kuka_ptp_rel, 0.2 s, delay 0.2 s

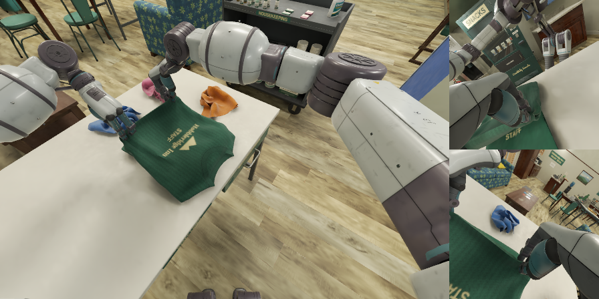R joints 102 10 -85 74 76 -55 5, 787 229 947, -3 -3 -100, 50 86 -4, 2, tips 18 43 154, 31 64 155, 6 66 155. L joints 68 59 -41 94 115 -101 -88, 590 345 952, -9 -14 -99, 49 86 -16, 0, tips 22 -46 155, 32 -62 155, 6 -65 155. Torso joints 472. Base. Head 0 55. Camera 192 0 1422, 57 0 -82, 0 -100 0

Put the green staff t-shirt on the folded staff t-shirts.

R: PTP_REL {A1 -0.61, A2 -2.90, A3 -0.67, A4 -4.78, A5 0.92, A6 -0.17, A7 -2.14}
R: GRIP(0.0)
L: PTP_REL {A1 -0.41, A2 -0.78, A3 -0.40, A4 -3.35, A5 -0.44, A6 -0.71, A7 -2.72}
SET_torso({t1 1.5})
